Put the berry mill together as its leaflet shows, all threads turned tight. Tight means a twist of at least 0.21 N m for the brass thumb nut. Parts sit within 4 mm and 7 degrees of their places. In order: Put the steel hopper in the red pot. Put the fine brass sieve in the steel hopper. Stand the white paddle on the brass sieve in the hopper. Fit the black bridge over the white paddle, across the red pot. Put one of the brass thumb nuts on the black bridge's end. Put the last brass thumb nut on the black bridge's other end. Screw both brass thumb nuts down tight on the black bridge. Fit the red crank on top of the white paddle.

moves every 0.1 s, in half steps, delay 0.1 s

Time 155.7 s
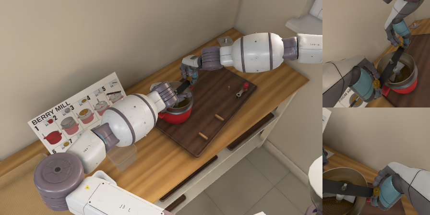C554 R526736466501600500447501585031t521533653i533584654m509584654e647647415 L492738426501600500537500407031t521467653i534416655m509416654e431657313

R502504501497444501500 L500502500497442501500
R499500502497446501500 L500502500497444501500e530500556
R501500503497446501500 L500502500497444501500
R501502503497446501500e514568502 L500502500497444501500
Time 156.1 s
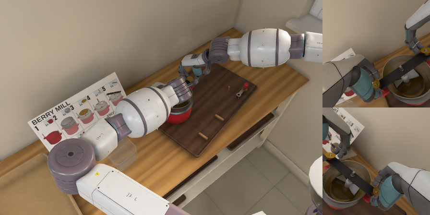C554 R526735466501600501415501553031t521533653i533584654m509584654e652650415 L492737427501600501574500433031t521468653i534416655m509416654e436658323

R499500502497446501500e506590502 L502500501497446501500
R501502503497444501500e494602500 L502500501497444501500
R502504501497440501500 L501504498496438501500
R501502503497438501500 L501502498496438501500e542494553
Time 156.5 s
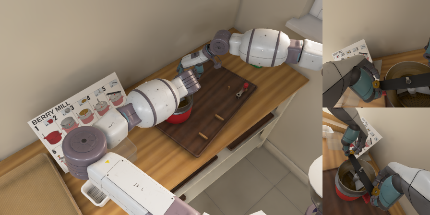C554 R527735466500600501400500509031t522532653i533584654m509583654e652671416 L492737427500600502597500474031t521468653i534416655m509416654e445661336

R497502501498450499500 L503502499496450501500e538472544
R499502497498468499500 L502498501497466501500e530468531
R501498498500484500500e481512500 L501498498498484499500
hold
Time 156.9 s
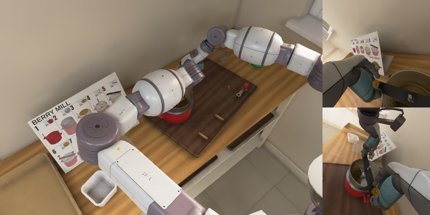C554 R526735466499600500403499477031t522532653i533584654m509583654e645675415 L492737428500600501600500506031t521468653i534416655m509416654e450656342

hold
hold
hold
hold
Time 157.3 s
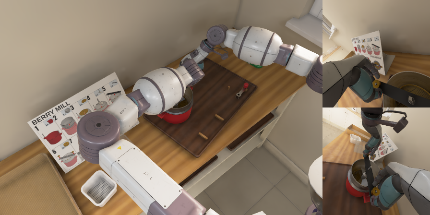C554 R527735466499600500403500476031t522532653i533584654m509583654e645675415 L492737427500600501600500507031t521468653i534416655m509416654e450656342

R501502498 L502502501
R503502499
L501502498
hold
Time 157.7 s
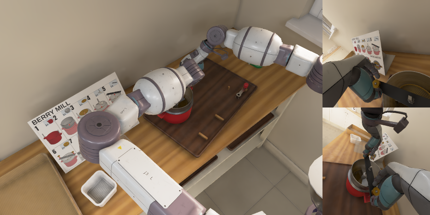C554 R527736466500600500403500476031t522532653i533584654m509583654e645676415 L492737427500600500600500506031t521468653i534416655m509416654e450657342

hold
Lt500499500i500501500
Rt500503500i500497500m500496500 Lt500496500i500504500m500504500
Rt500504500i500495500m500495500 Lt500495500i500505500m500505500
R500500500499502497500m500495500 Lt500495500i500506500m500505500
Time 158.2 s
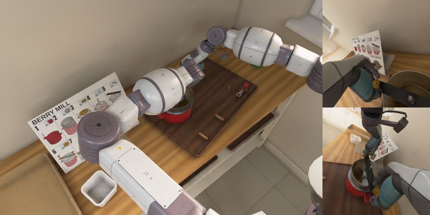C554 R527736466500600500403500476030t522533653i533583654m509583654e645676415 L492737427500600500600500506029t521467653i534417655m509417655e450657342

R500500500499504497500t500503500i500495500m500499500 L500500500500504500500t500501500i499506500m499500500
R500500500500508500500t500498500i500495500 L500500500500508500500t500501500i499506500
R502500501502514501500t500499500i500499500m500499499 L500500500500514500500t500496499i499501499m500503499
R502500501502534501500t500504499m500497499e534472500 L503500499500534500500t500493499e483484480
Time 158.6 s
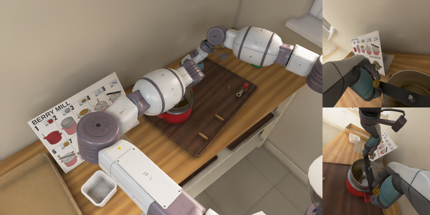C554 R527735466500600500402500481025t521534653i534577655m509580655e647675415 L492737427500600500600500502024t521466654i534424655m509419655e449656341

R502500501500554500500t500506499i500499499m500496499 L503498499500554500500t500494499i500500499
R502498501500564500500e542450499 L501496498500564500500
R501500498502562501500t501505499i499496499 L499500497500562500500i500502500m500503499
R500498500502558501500m500496499 L498498499502558501500t500495499m500504499e465488451
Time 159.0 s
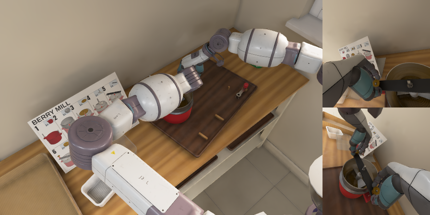C554 R527736466501600499402501520023t521536653i534578655m509580655e654665416 L492737427500600499593500463023t522464653i534422655m509420655e443653333

R500500500502556501500i499497499e507444498 L498498499503556499500t499494499
R500498500502558501500e494438498 L499498497501556498500t499493498i500503499
R500498500502560501500 L498498499501558498500
R500500500500560500500e481470500 L498500499503560499500
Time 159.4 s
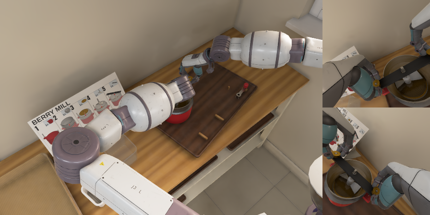C554 R527736466500600500419500559023t521536653i534578654m509579655e654654415 L492737426499600499570500428022t522464653i534422655m509420655e436651323

R500498500500562500500 L498498499503562499500
R500498500503566499500 L498498499501566498500e472496445
R500498500503572499500e451488503 L498498499501570498500
R499498502501574498500 L498498499501574498500e482480457
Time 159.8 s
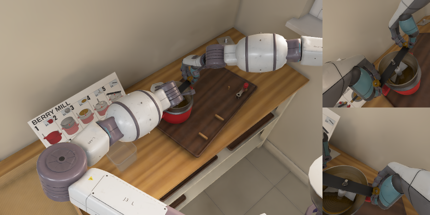C554 R527736466500600499449500586023t521536653i534578654m509579655e649652416 L492737426499600499535500406022t522464653i534423654m509421655e432651314

R497498501501568498500 L498498499499570497500
R498500499501560498500 L498498499499560497500e492488479
R500498500501556498500 L498498499501554498500
R500498500501554498500e440500498 L498498499501554498500
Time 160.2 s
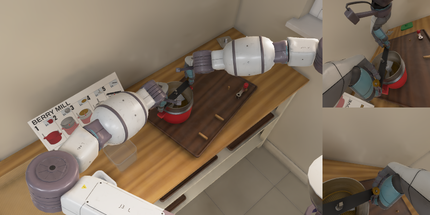C554 R527736466499600500503501600023t521535653i534578654m509578655e635652416 L492737426499600499480499402022t522464653i534423655m509420655e429648307

R498498499501552496500 L498498499499552497500
R498498499501552496500t501504499i500499500m500498499 L498498499499552497500e496534499
R498500499501552498500 L499498502499552497500e496564501
R498498499501550498500t501505499i500498500 L500498500499552497500e498576506
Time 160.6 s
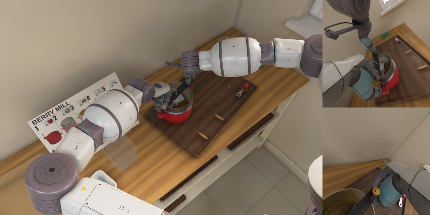C554 R527736466500600500542500591023t521534653i534578654m509578654e623653415 L492737426499600500443499418022t522463653i534422655m509420655e429655307

R500500500501554498500t501506499m499497499 L498498499499554497500
R500500500498560499500e436520490 L498498499499560497500t499494499i499502500m499505498
R500500500498546499500 L500498500501548498500
R498500499501522498500 L502498501500522500500
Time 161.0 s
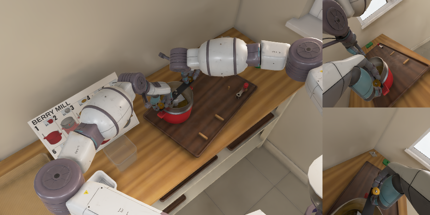C554 R526735466499600500575500567023t521535653i534577655m509578655e612657413 L492737426500600500415500447022t522464653i534422655m509420655e430665312

hold
hold
L500498500
hold
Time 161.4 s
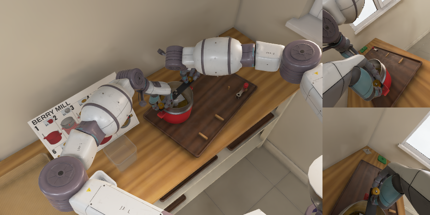C554 R526735466500600500578499563023t521535653i534577655m508579655e611657413 L492737426500600500413500451022t522464653i534422655m508421655e431665312

hold
R500498500
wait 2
R500498500500496500500t501504500m500497499 L500498500500496500500t499496499i500502499m500503499
R500498500498488499500t500501500i500499500m500499500 L500498500500490500500t500499500i500501500m500501500
R500498500498468499500t500499500i500501500m500501500 L500498500500468500500t500501500i500499500m500499500
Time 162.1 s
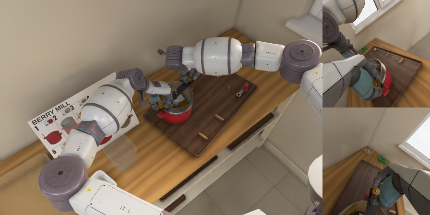C554 R526735466501600500576499565023t521535653i534577655m508579655e612657413 L492737426500600500414500449022t522464653i534422655m508421655e430665312

R500500500499448502500e551480510 L500500500500448500500
R501500498499438502500t500499500i500502500m500501500 L500498500500438500500t500501500i500499500m500499500
R501498498499438502500t500499500m500501500 L503498499500438500500t500501500i500499500m500499500
R503500499499442502500t500497500i500503500m500503500e563486508 L500500500502442501500t500504500i500496500m500496500
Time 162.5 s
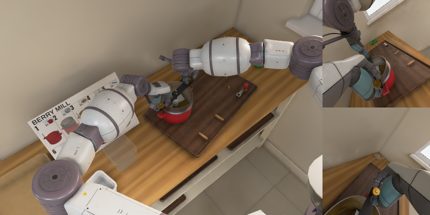C554 R526735466501600500546500589026t521534653i534579655m508580655e623653415 L492737426500600499439499421025t522466654i534421655m508419655e428659306

R502502501499444502500t500498500m500503500 L499502502502444501500e495488488
R500500500499442502500t500499500i500504500m500503500 L499500502500442500500t500502500
R500500500499440502500e564496504 L500502500500438500500i500498500
R502498501499438502500 L501498503501436503500t500499500m500500499
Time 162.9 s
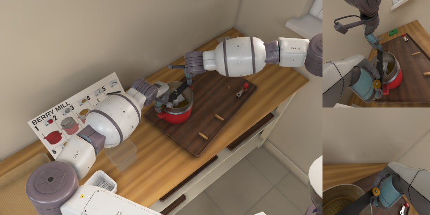C554 R526736466501600500505500600031t521532653i534583655m508584655e636651416 L492737426501600499478499402032t521469654i534417655m508415655e428657305

R503498499499434502500e565500500 L502500501501434503500
R503502499497428503500e566500498 L502502501501428503500m501501500
R504500501497422503500e558490496 L501500503499422502500i500501499
R503500503499424504500 L501500503499424502500
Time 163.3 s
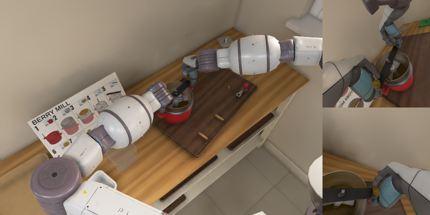C554 R526735466501600500462500592032t521532653i534584655m508584655e645651416 L492737426500600500522500402032t522468654i534416655m509416654e429658309

R503498503499434504500 L500502500499434502500
R502502501497442501500e523514499 L500504500499440502500e528504555
R500500500497444501500 L499500502499442502500
R499498502497444501500 L500500500497444501500
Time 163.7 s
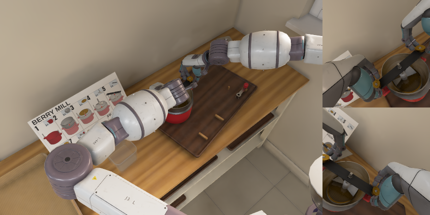C554 R527735466501600501418501557032t521532653i534584655m508584655e653652415 L492737427501600501571500429031t522468654i534417654m509416655e436660323

R501502503497444501500 L500502500496446501500e533506553
R499500502497444501500e502574501 L502502501497446501500
R500500500497444501500e491590501 L502502501497442501500
R502506501497438501500 L503504499496436501500
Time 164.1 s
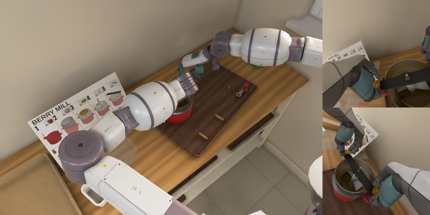C554 R527735466501600501402501519032t521532653i534584655m508584655e653667416 L492737427501600502593500464031t522468654i534417654m509416655e443662333

R501500503497438501500 L500500500496438501500e542494553
R498498499497452501500 L500500500496452501500e537470543
R499500497498470499500 L501500498497468501500e528468530
R499500497501486498500
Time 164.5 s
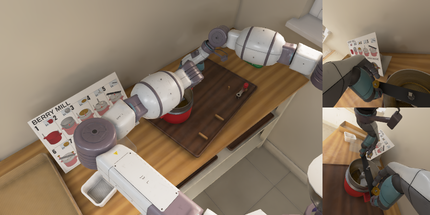C554 R527735466499600500402499480032t521532653i534584655m508584655e646674416 L492737428500600501600500503031t522468654i534417654m509416655e449659342

R500498500501496498500
hold
hold
hold
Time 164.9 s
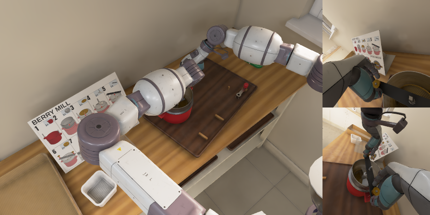C554 R527735466500600500403500476032t521532653i534584655m508584655e645674416 L492737427500600500600500507031t522468654i534417654m509416655e450658342

hold
L499498502
L499496502
hold
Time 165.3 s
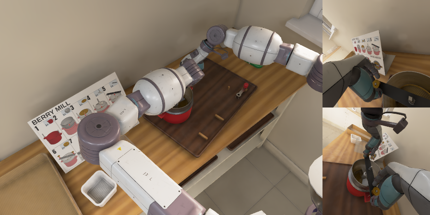C554 R527735466500600500403500476032t521532653i534584655m508584655e645674416 L492737427500600500600500506031t522468654i534417654m509416655e450658342

hold
Rt501502500i500498500m501498500 L502500501t500498500m500502500e503490503
Rt501506500i500495500m501495500 Lt500495500i500503501m500505500e505480504
R499500502500502500500i500494500m500494500 Lt500494500i500504501m500506500e503476503
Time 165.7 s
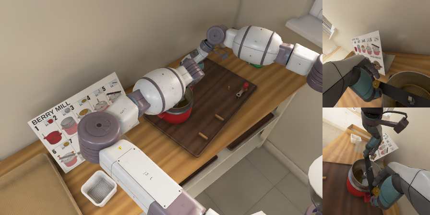C554 R527735466501600500403500476030t521533653i534583655m509583655e645674416 L492737428500600500600500506030t522467654i534417654m509417655e450657342

R500500500500504500500t500505500i500494500m500494500 L501500498500502500500t500494499i500505500m500501499
R500502500500508500500t499500500i500494500m500499499 L501500498500508500500t500499499i500507499e499488497
R500498500502514501500t500504499i499498499m500497498 L500498500500516500500i500507499e494486492
R500500500502534501500t501507498i499498499m500496498e532468500 L501500498500534500500t499499500i499501500
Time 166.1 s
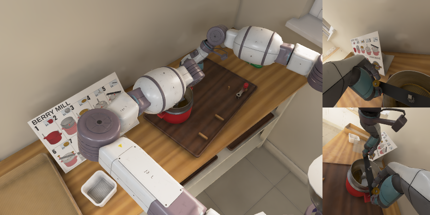C554 R527735466501600500402501482024t521535654i534577655m509579655e647673416 L492737428500600500600500500023t522465653i534424655m510418654e450652342

R500500500500554500500i499499499m500497499 L501500498500554500500t500494499m499503500
R500496500500562500500 L501496498500564500500t500492498i499500499m499503499
R501500498501562503500i499497499e530446499 L499500496500562500500i500502499
R498498499502558501500m500497499 L499500497501558498500i500503499m500503499e460506447
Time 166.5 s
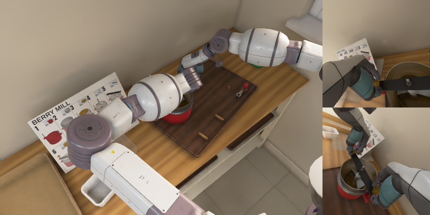C554 R527735466500600500403501525023t521536653i534578655m509579655e654663416 L492737427499600499591500459022t523463653i534423654m509419654e444650334

R498498499502556501500e503436499 L498500499503556499500t498494499
R498498499502556501500e492436498 L496500499503556499500
R500496500500558500500 L496498499502558501500
R500498500501560498500 L496500499500560500500
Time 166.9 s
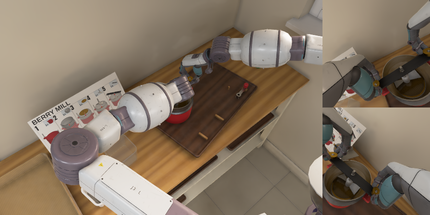C554 R527735466500600499422500563023t521536653i534578655m509579655e653651415 L493737427499600500566500425022t523464653i534424654m509420654e437651323

R498498499501562498500e472478502 L496500499501562498500e470500442
R497498501502564501500 L496500499501564498500
R497498501503570499500e453486502 L496500499501570498500e475498446
R497498501501574498500 L496500501501574498500
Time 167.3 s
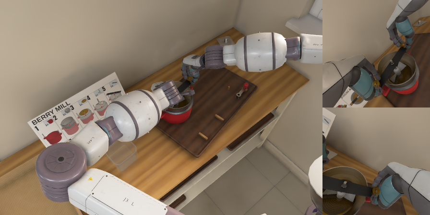C554 R527736466499600500454500589023t521536653i534578655m509579655e649649415 L493737426499600499530499405021t523463653i534424654m509420654e432651315

R497496501501572498500e435492500 L494500500501570498500
R497498501501564498500 L494500500501562498500
R497498501501556498500 L496500501501558498500e496492486
R497498501501554498500 L497502501501556498500
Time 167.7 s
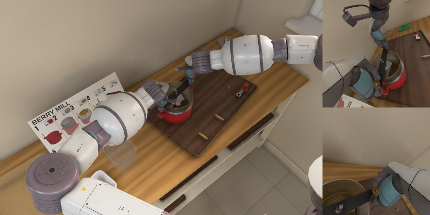C554 R526735466499600500502500600023t521535653i534578655m509579655e637647415 L493737426499600499480499402021t523463653i534424654m509420654e429650308

R497498501499556496500e437502494 L495500503501554498500t497494498
R497500501499554496500 L495500503499554497500
R497500501499554497500 L497500503499554497500e497554503
R497500501499554497500 L499500504501554498500e498576506
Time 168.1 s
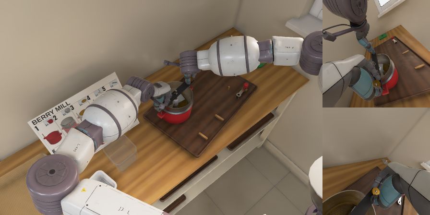C554 R526735466499600500546500589023t520535653i533577655m509579655e622649414 L492737426499600500439499421022t523464653i534424654m509419654e429655308

R498500499499558497500 L497500501501556498500e504578514
R500500500501562498500t503508498 L497500501499560497500
R500500500501544498500 L499500504499546497500
R500500500498520499500
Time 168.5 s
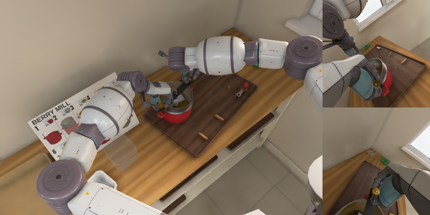C554 R526735466500600501576499565023t521536653i533577654m509579655e611654413 L492737426500600500413500450022t522464653i534424654m509419654e430667312

L501498503500504500500
hold
Rt502506499i500498499 Lt497494499i500501500
R498500499498496499500t501503500i500499500m500499500 L501500503500498500500t499497500m500501500
